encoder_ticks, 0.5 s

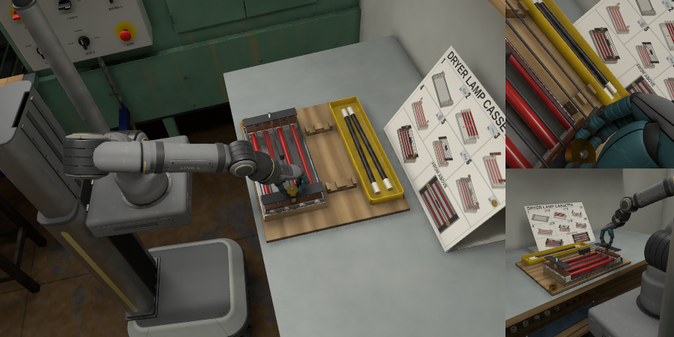R joints 98 42 86 118 -42 30 -6, 464 -127 98, 0 0 -100, 98 20 0, 20, tips 13 23 104, 21 56 105, 5 57 105. Torso joints 521. Base. Camera 438 -778 1009, -6 63 -78, 99 -8 -13
3168,2529,3026,3388,1568,2394,1976,20,13,23,104,21,56,105,5,57,105,521,0,0,2048

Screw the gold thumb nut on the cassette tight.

2951,2153,2787,3458,1573,2272,2549,6,15,47,96,19,46,102,5,44,100,522,0,0,2048
